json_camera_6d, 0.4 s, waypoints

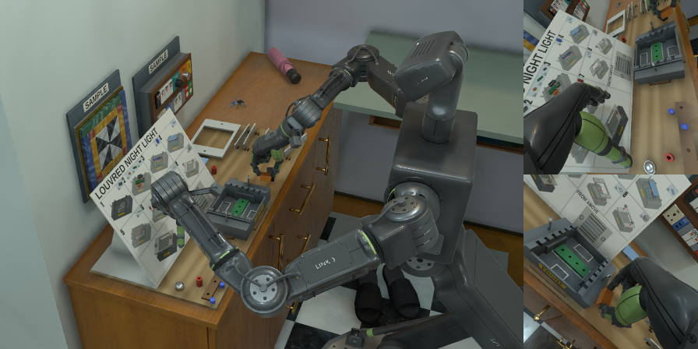R 11 -5 1796, -1 80 60, -99 -9 11, 15, tips 15 26 124, 15 66 125, 6 45 63, -10 42 56, -22 42 51. L -200 125 1543, -1 80 60, 18 59 -78, 96, tips 15 12 123, 21 -106 124, 4 -106 125, -13 -107 122, -28 -104 102. Base. Camera 1181, 2 -80 -61
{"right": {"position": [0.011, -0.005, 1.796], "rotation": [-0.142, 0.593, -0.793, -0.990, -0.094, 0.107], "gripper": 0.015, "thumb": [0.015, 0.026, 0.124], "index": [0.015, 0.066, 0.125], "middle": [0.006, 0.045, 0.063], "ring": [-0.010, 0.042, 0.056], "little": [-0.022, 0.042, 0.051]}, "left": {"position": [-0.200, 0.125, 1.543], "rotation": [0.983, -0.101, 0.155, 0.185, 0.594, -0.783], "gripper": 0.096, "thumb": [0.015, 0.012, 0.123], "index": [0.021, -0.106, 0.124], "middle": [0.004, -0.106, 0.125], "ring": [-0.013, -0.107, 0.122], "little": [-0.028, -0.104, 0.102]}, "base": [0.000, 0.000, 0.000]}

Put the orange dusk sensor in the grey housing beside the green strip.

{"right": {"position": [-0.001, 0.011, 1.770], "rotation": [0.311, 0.569, -0.761, -0.951, 0.186, -0.249], "gripper": 0.000, "thumb": [0.016, 0.043, 0.119], "index": [0.017, 0.050, 0.120], "middle": [0.006, 0.045, 0.063], "ring": [-0.010, 0.043, 0.056], "little": [-0.022, 0.042, 0.051]}, "left": {"position": [-0.200, 0.124, 1.542], "rotation": [0.983, -0.101, 0.155, 0.185, 0.594, -0.783], "gripper": 0.096, "thumb": [0.015, 0.012, 0.123], "index": [0.021, -0.106, 0.124], "middle": [0.004, -0.106, 0.125], "ring": [-0.013, -0.107, 0.122], "little": [-0.028, -0.104, 0.102]}, "base": [0.000, 0.000, 0.000]}
